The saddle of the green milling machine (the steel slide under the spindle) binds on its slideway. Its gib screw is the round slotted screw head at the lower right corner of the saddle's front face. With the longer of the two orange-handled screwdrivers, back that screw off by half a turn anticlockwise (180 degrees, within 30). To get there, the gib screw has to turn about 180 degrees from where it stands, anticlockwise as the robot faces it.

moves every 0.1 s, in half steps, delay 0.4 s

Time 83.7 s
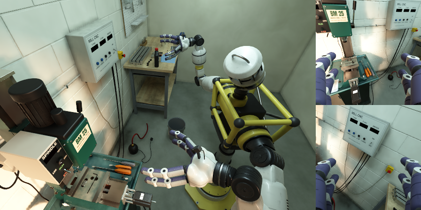C541 R516651639402515488483458589202t529383735i529616735m471616735r471384735e624754655 L501665353419529551554502584202t529617735i529383734m471383734r471617734e596739250

hold
R500496500 L500496500
R500484500e496486499 L500484500e517474490
R500470500e494470497 L500468500e526452485
R502456500e494456499 L502454498e526440485
R500448500e496446503 L500448500e522432485
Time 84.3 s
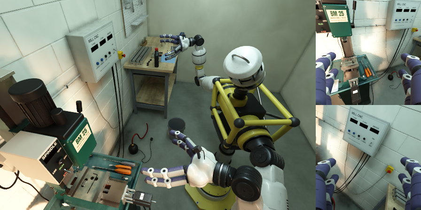C541 R516651639402515488483458589202t529383735i529616735m471616735r471384735e624754655 L501665353419529551554502584202t529617735i529383734m471383734r471617734e596739250

R500448500e497446504 L500450500e518436488
R500454500e498454502 L502454498e513448494
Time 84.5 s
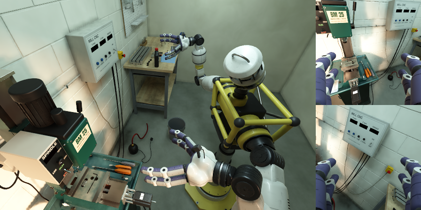C541 R516649639402514488483459589202t529383735i529616735m471616735r471384735e624753655 L501663353419529551554502584202t529617735i529383734m471383734r471617734e598736249

R500458500e498460500 L500458500e510456497
R498458500e498460500 L498458500e508456497
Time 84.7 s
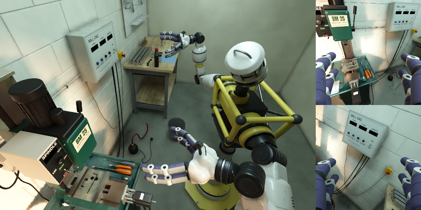C541 R516644639402515488483459589202t529383735i529616735m471616735r471384735e623748655 L501657353419529551554502584202t529617735i529383734m471383734r471617734e600730248

R500462500e498464498 L500462500e508460499
R500460500e498462498 L500460500e508458497
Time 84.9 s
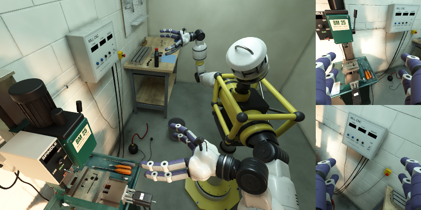C541 R516639639402515488483459589202t529383735i529616735m471616735r471384735e622742656 L501653353419530551554502584202t529617735i529383734m471383734r471617734e602722246

R500460500e498460498 L500460500e508454497
R500462500e497464496 L500462500e510458497
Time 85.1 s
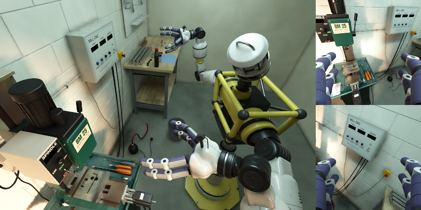C541 R516633639402515488483459589202t529383735i529616735m471616735r471384735e622737656 L501647353419530551554502584202t529617735i529383734m471383734r471617734e604716246

R500474500e497476492 L502474500e510474501
Le506490501
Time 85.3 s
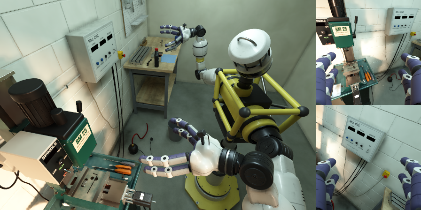C541 R516630639402515488483459589202t529383735i529616735m471616735r471384735e622733656 L501644353419530551554502584202t529617735i529383734m471383734r471617734e605711245

hold
hold
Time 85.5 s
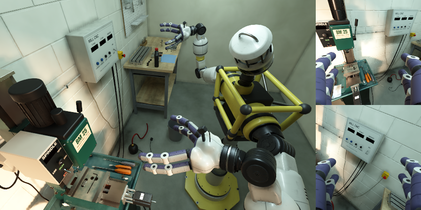C541 R516626639402515488483459589202t529383735i529616735m471616735r471384735e622729655 L501640353419530551554502584202t529617735i529383734m471383734r471617734e606706245

hold
hold
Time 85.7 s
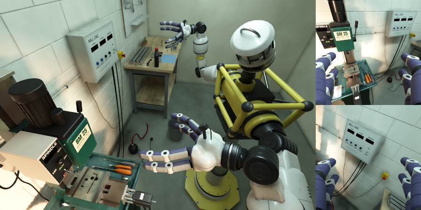C541 R516622639402515488483459589202t529383735i529616735m471616735r471384735e622726655 L502636353419529551554502584202t529617735i529383734m471383734r471617734e607703245

Rt500487494i500514494m500500499r500486494
R500500500t500473485i500518492m500486504r500482492 L498500500
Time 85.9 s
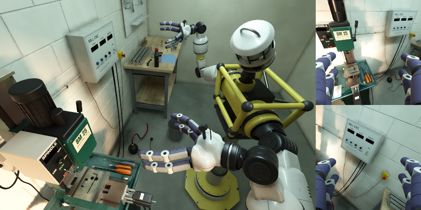C541 R516623639402515488483459589202t529383735i529616735m471616735r471384735e622726654 L501637353419529551554502584202t529617735i529383734m471383734r471617734e607703245

Rt500473484i500518491m500481505r500482491
Rt500475483i500518490m500481505r500482490
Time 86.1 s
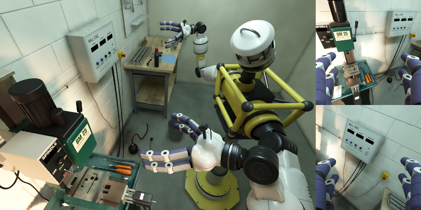C541 R516623639402515488483459589202t529383735i529616735m471616735r471384735e622726655 L501636353419529551554502584202t529617735i529383734m471383734r471617734e607703245

Ri500517490m500481505r500483490
Rt500491493i500517489m500481503r500483489
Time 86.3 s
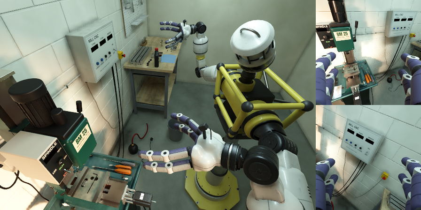C541 R516623639402515488483459589202t529376732i529623732m471616734r471377732e622726655 L501636353419529551554502584202t529617735i529383734m471383734r471617734e607703245

Rt500494495i500516488m500481503r500484488
Ri500516488m500480502r500484488
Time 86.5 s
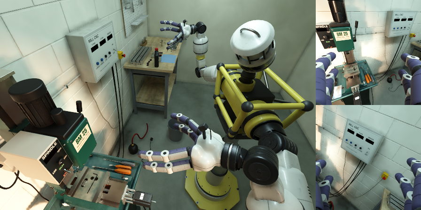C541 R516623639402515488483459589202t529357720i529634727m471602738r471366727e622726655 L501636353419529551554502584202t529617735i529383734m471383734r471617734e607703245

Rm500481501
Rt500499499i500506495m500481500r500494495
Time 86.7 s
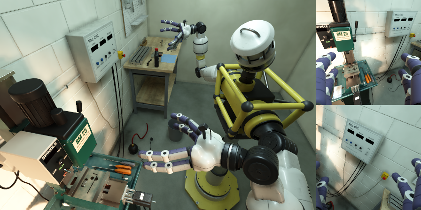C541 R516623639402515488483459589202t529347712i529646720m471592741r471354720e622726655 L501636353419529551554502584202t529617735i529383734m471383734r471617734e607703245

Rm500481500
Rm500481499
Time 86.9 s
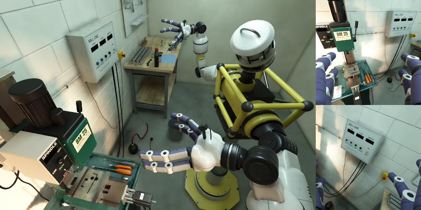C541 R516623639402515488483459589202t529343710i529655713m471580742r471345713e622726655 L501636353419529551554502584202t529617735i529383734m471383734r471617734e607703245

Rm500481498
Rm500481497e486502496
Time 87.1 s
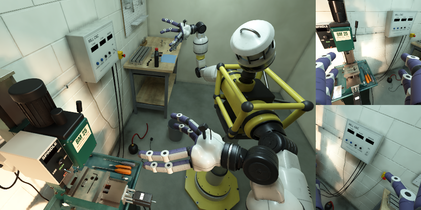C541 R516623639402515488483459589202t529342708i529663707m471568743r471337707e622726655 L501636353419529551554502584202t529617735i529383734m471383734r471617734e607703245

Rm500481497e475506493
Rm500481496e471506492
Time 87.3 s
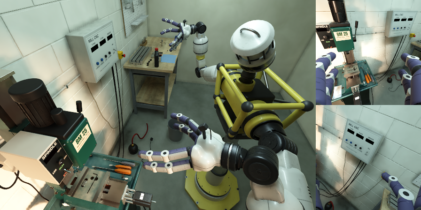C541 R516623639402515488483459589202t529342708i529663707m471560743r471337707e622726655 L501636353419529551554502584202t529617735i529383734m471383734r471617734e607703245

Rm500482495e471504492
Rm500482494e471504492
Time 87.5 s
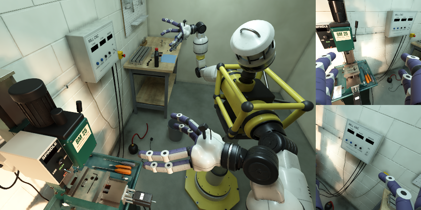C541 R516623639402515488483459589202t529341708i529664706m471548742r471336706e622726655 L501636353419529551554502584202t529617735i529383734m471383734r471617734e607703245

R497502496m500482494e473502492 Lt500493500i500507500m500507500r500493500
R489510476501498496500m500483493e482502496 Lt500488500i500512500m500512500r500488500
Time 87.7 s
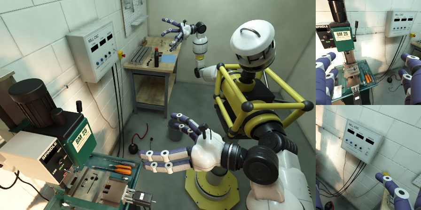C541 R516623639402515488483459589202t529342708i529664706m471533740r471336706e619726654 L501636353419529551554502584202t529617735i529383734m471383734r471617734e607703245

R482522455501496494500m500487494e494502497 Lt500489500i500512500m500512500r500488500
R473532432501494492500m500491495 Lt500491500i500511500m500511500r500489500
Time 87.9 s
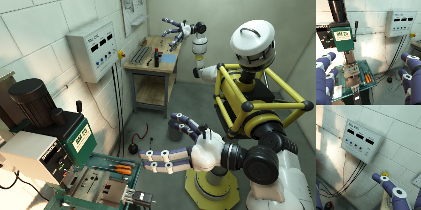C541 R516622639402515488483458589202t529342708i529664706m471525738r471336706e616727653 L501636353419529551554502584202t529617735i529383734m471383734r471617734e607703245

R465542415501492492500m500494495 Lt500494500i500511500m500511500r500489500
R462546406503490490500m500495495 Lt500495500i500511500m500511500r500489500
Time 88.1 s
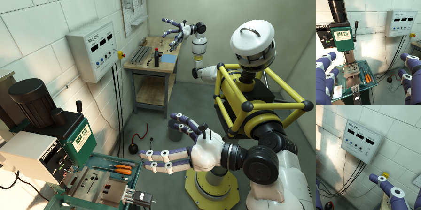C541 R515623638402515488483459589202t529342708i529664706m471511733r471336706e613727652 L501636353419529551554502584200t529613735i529387735m471387735r471613735e607703245

R462546408503488490500m500496496 Lt500494500i500511500m500511500r500489500
R464544408501488490500m500498497 Lt500493500i500511500m500511500r500489500
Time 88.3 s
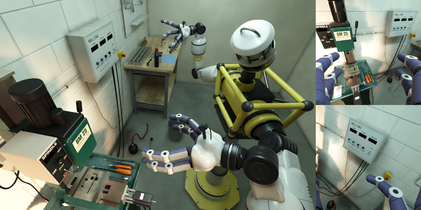C541 R513626632402517486480459589202t529342708i529664706m471503729r471336706e612728651 L501636353419529551554502584183t529605735i529396735m471396735r471604735e607703245

R462546408501488490500 Lt500492500i500511500m500511500r500489500
R462546408501486492500e486496498 Lt500492500i500511500m500511500r500489500
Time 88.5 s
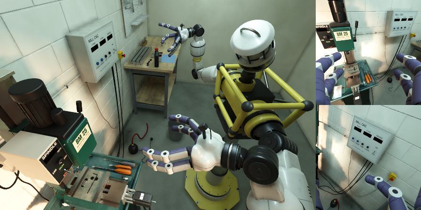C541 R509631622403521484477459588202t529342708i529664706m471499726r471336706e612728651 L501636353419530551554502584172t529600735i529403735m471403735r471597735e607702245

R464544410501486492500e469500492 Lt500491500i500511500m500511500r500489500
R462546406501486490500e472492498 Lt500491500i500512500m500512500r500488500
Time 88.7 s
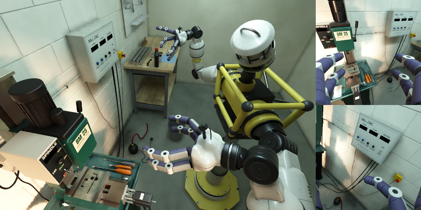C541 R505636612405524481472459587202t529342708i529664706m471497724r471336706e612728652 L501636353419530551554502584162t529597735i529409735m471409735r471591735e607702245

R461544404501488490500e483478508 Lt500491500i500512500m500512500r500488500
R464544406501488492500e485472508 Lt500491500i500512500m500512500r500488500
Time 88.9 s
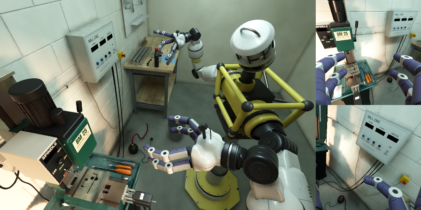C541 R502640604406527479469459586202t529342708i529664706m471496722r471336706e613726653 L501636353419530551554502584153t529593735i529415735m471415735r471585735e607702245

R464544408501486492500e481472507 Lt500491500i500512500m500512500r500488500
R462546408501486492500e475470505 Lt500490500i500512500m500512500r500488500
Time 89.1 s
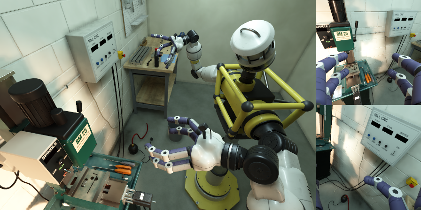C541 R497646592408531475464460584202t529342708i529664706m471496722r471336706e610726652 L501636353419530551554502584137t529586735i529423735m471423735r471577735e607702245

R462544408499486492500e466472499 Lt500490500i500512500m500512500r500488500
R462542406499486492500e460468499 Lt500489500i500512500m500512500r500488500
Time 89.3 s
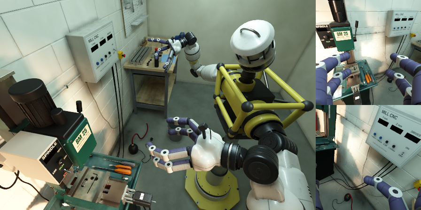C541 R492651582410535473460461583202t529342708i529664706m471496722r471336706e608722653 L501636353419530551554502584124t529580735i529430735m471430735r471570735e607702245

R460544406499486492500e452470494 Lt500489500i500512500m500512500r500488500
R462544408501486492500e434492477 Lt500488500i500512500m500512500r500488500
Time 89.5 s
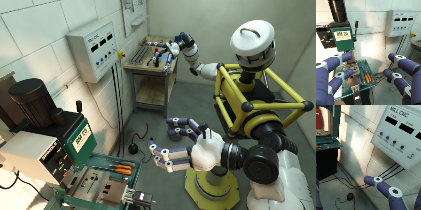C541 R488656572413539470455462581202t529342708i529664706m471496722r471336706e606718655 L501636353419530551554502584111t529574735i529437735m471437735r471563735e607702244

R462546406499486492500e419516459 Lt500488500i500511500m500511500r500489500
R460546406499488490500e412526450 Lt500488500i500506500m500506500r500494500
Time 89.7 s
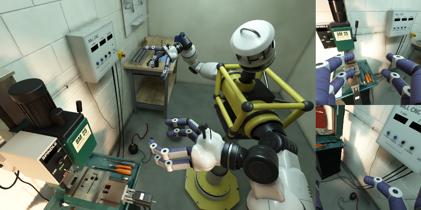C541 R484661562415542467451463579202t529342708i529664706m471496722r471336706e603713656 L501636353419530551554502584098t529568735i529444735m471444735r471556735e607702244

R460546406499488490500e411528442 Lt500487500i500504500m500504500r500496500
R462542406501488492500e416528438 Lt500493500i500501500m500501500r500499500
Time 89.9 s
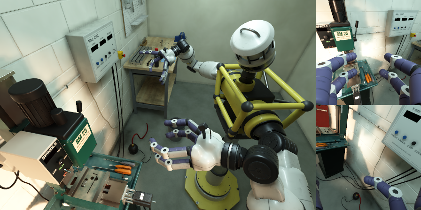C541 R480666552418545465447464577202t529342708i529664706m471496722r471336706e597709656 L501636353419530551554502584083t529561735i529452735m471452735r471548735e607702244

R462544408501488492500e420530433 Lt500492498i500514497m500514497r500486497
R460546406499490490500e425526431 Lt500495500i500501500m500501500r500499500
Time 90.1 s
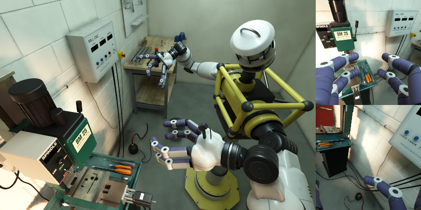C541 R476671542421548462443466575202t529342708i529664706m471496722r471336706e588710651 L501636353419530551554502584069t529553735i529458735m471458735r471542735e607702244

R460544408499490490500e430522432 L500500500t500490498i500512497m500512497r500488497
R460544408501490492500 Lt500499500i500494501m500494501r500506501
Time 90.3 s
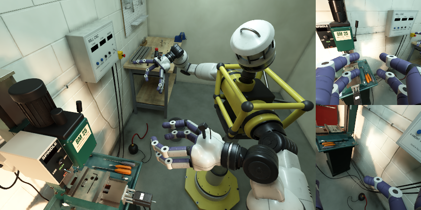C541 R472676532424551459439468573202t529342708i529664706m471496722r471336706e578712645 L501636353419530551554502584059t529545735i529460735m471460735r471540735e607702244

R461546404501490492500 Lt500501500
R459546404501490492500 Lt500503501
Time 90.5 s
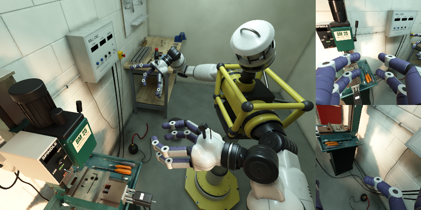C541 R468681522428554457435469570202t529342708i529664706m471496722r471336706e569715638 L501636353419530551554502584050t529541734i529466734m471466734r471534734e607702244

R460546406499490492500
R462544408499490492500e452520425
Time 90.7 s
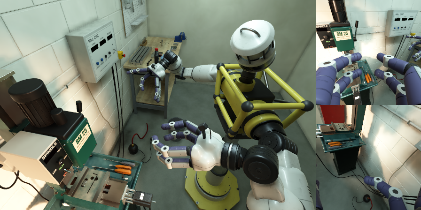C541 R464686512431557455432472567202t529342708i529664706m471496722r471336706e561717631 L501636353419530551554502584042t529536734i529468733m471468733r471532733e607702244

R462546408501490492500e454518423
R460546406501492492500e456514423
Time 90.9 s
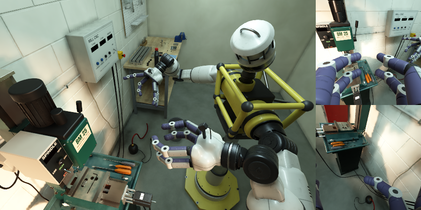C541 R460691501435560453429473565202t529342708i529664706m471496722r471336706e554719623 L501636353419530551554502584050t529538734i529463734m471463734r471537734e607702244

R458544406499492492500e460510424
R460546406499492492500e462510422
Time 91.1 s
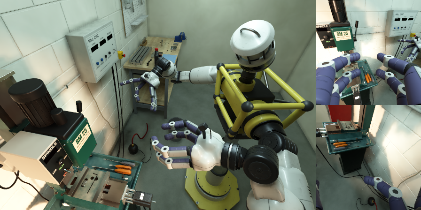C541 R457695494438562451426475563202t529342708i529664706m471496722r471336706e548720615 L501636353419530551554502584051t529539734i529462734m471462734r471538734e607702244

R460546408501492492500e466508425
R460544408501492494500e468506423
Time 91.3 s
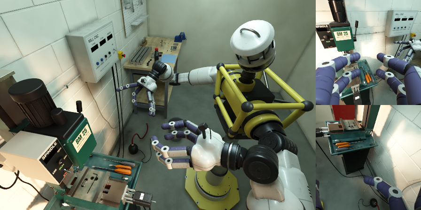C541 R452702481443565449422478559202t529342708i529664706m471496722r471336706e542722607 L501636353419530551554502584051t529539734i529462734m471462734r471538734e607702244

R458544406501492494500e470502421
R460546406499492492500e472502422
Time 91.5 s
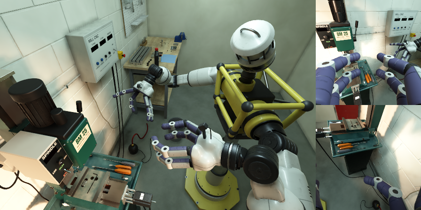C541 R447707471448567448420481556202t529342708i529664706m471496722r471336706e537722599 L501636353419530551554502584051t529539734i529462734m471462734r471538734e607702244

R460546408499492492500e474500422
R460546408501492494500e477498418
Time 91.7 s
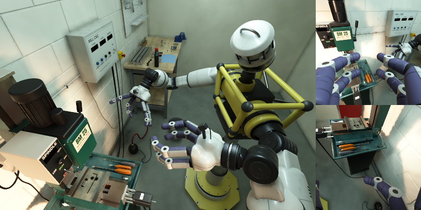C541 R444711464451569447418483554202t529342708i529664706m471496722r471336706e533723590 L501637353419530551554502584051t529539734i529462734m471462734r471538734e607702244

R460546406501492494500e479494416
R460544406499494494500e480490412
